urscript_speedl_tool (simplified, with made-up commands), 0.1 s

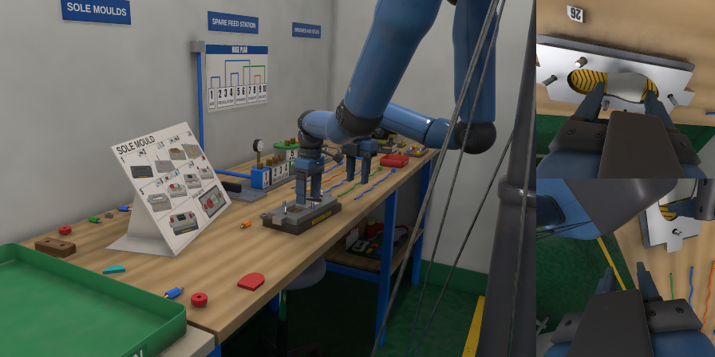R 273 364 1321, 0 100 1, -77 -1 64, 38. L 123 414 1295, -1 100 0, 60 1 80, 70. Base. Camera 477, 0 27 96, 100 -1 0

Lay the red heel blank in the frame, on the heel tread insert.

right: speedl(in_tool([0.000, 0.000, 0.000, 0.00, 0.00, 0.00]), a=5)
right: rq_move(153)
left: speedl(in_tool([0.007, -0.018, -0.086, 0.00, 0.00, 0.00]), a=5)
left: rq_move(66)
set_base([0.000, 0.000, 0.00])
